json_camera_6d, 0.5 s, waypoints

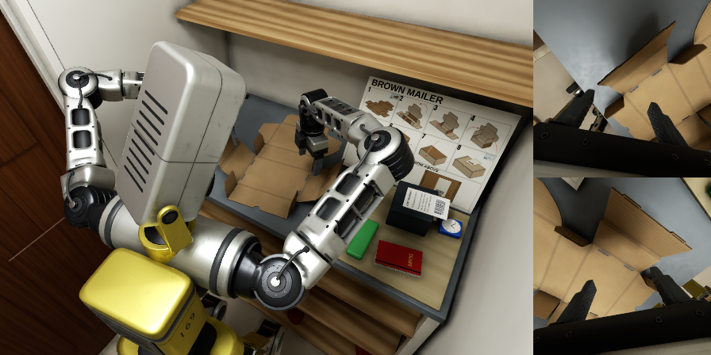R 128 -49 1005, 3 67 74, 37 68 -63, 84. L -145 -102 1057, 14 65 74, 96 -28 6, 82. Base. Camera 838, -5 -68 -73
{"right": {"position": [0.128, -0.049, 1.005], "rotation": [0.930, -0.288, 0.228, 0.367, 0.681, -0.634], "gripper": 0.084}, "left": {"position": [-0.145, -0.102, 1.057], "rotation": [-0.244, -0.706, 0.665, 0.960, -0.275, 0.061], "gripper": 0.082}, "base": [0.000, 0.000, 0.000]}

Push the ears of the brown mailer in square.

{"right": {"position": [0.045, -0.024, 1.081], "rotation": [0.948, 0.202, -0.246, -0.315, 0.706, -0.634], "gripper": 0.084}, "left": {"position": [-0.118, -0.007, 1.056], "rotation": [-0.887, -0.303, 0.349, 0.451, -0.733, 0.509], "gripper": 0.082}, "base": [0.000, 0.000, 0.000]}
